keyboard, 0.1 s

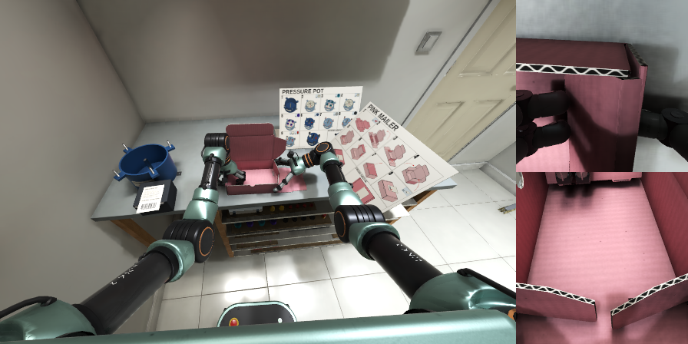R 71 588 506, -84 55 -2, -3 -1 100, 126, tips 0 -81 142, 12 78 143, -12 77 145. L -119 607 468, 8 100 0, -100 8 -5, 38, tips 0 26 128, 12 -29 129, -12 -29 130. Base. Head -3 48. Camera 1421, 0 75 67, 100 0 0

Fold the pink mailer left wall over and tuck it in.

L> a2 l2 x2 index 0 0 1
